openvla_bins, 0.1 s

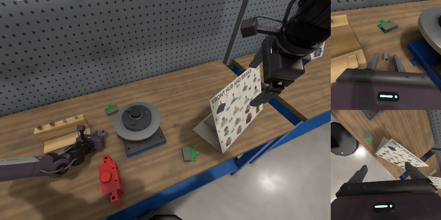R 234 -72 403, 0 38 92, 19 -91 38, 110. L -337 119 806, 8 -27 96, 100 7 -6, 42. Base. Head 0 50. Camera 719, 0 -64 -77

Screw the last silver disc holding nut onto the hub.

128 128 128 128 128 128 255 128 129 128 128 128 128 97 128 128 128 128 128
